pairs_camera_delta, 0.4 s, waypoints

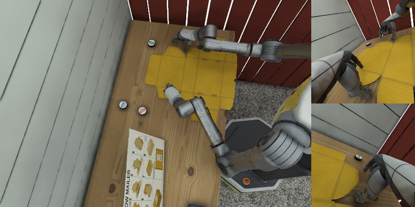R 145 -361 1561, -25 34 91, -86 -50 -5, 46, tips 12 8 133, 16 93 134, 6 47 80, -11 44 71. L 99 -63 1460, 4 1 100, 61 80 -3, 46, tips 12 -8 133, 16 -94 135, 6 -47 80, -11 -44 71. Base. Camera 1388, -7 -33 -94

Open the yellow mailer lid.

R: position x=+0 y=+21 z=-2 rotation rx=+0.0 ry=+0.2 rz=+0.9 grip=-1 thumb thumb_x=+0 thumb_y=+0 thumb_z=+0 index index_x=+0 index_y=+0 index_z=+0 middle middle_x=+0 middle_y=+0 middle_z=+0 ring ring_x=-1 ring_y=+0 ring_z=+0 | L: position x=+8 y=-18 z=+10 rotation rx=+0.1 ry=+0.1 rz=+0.7 grip=+1 thumb thumb_x=+0 thumb_y=+1 thumb_z=+0 index index_x=+0 index_y=-1 index_z=+0 middle middle_x=+0 middle_y=+0 middle_z=+0 ring ring_x=+0 ring_y=+0 ring_z=+0 | base forward=+0 left=+0 turn_left=+0.0
